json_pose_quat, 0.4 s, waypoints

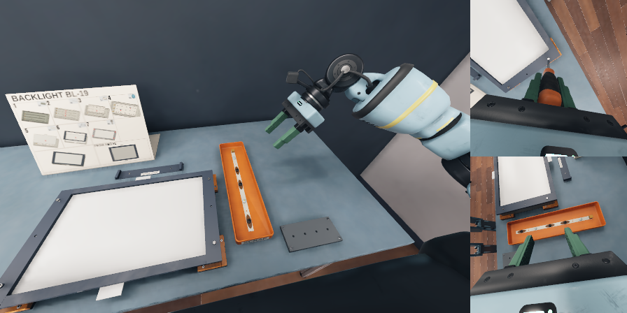R 521 -190 214, 1 65 -76, 100 0 1, 62. L 316 484 205, 1 0 -100, -66 75 -1, 29. Base. Head -10 45. Camera 182 -15 492, 70 -13 -70, -18 -98 0
{"right": {"position": [0.521, -0.190, 0.214], "rotation": [0.241, -0.663, -0.665, -0.246], "gripper": 0.062}, "left": {"position": [0.316, 0.484, 0.205], "rotation": [0.006, -0.355, 0.935, -0.002], "gripper": 0.029}, "base": [0.000, 0.000, 0.000], "head": [-0.178, 0.780]}

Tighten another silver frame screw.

{"right": {"rotation": [0.242, -0.662, -0.665, -0.245]}, "left": {"position": [0.314, 0.485, 0.205], "rotation": [0.003, -0.737, 0.675, -0.006], "gripper": 0.000}}
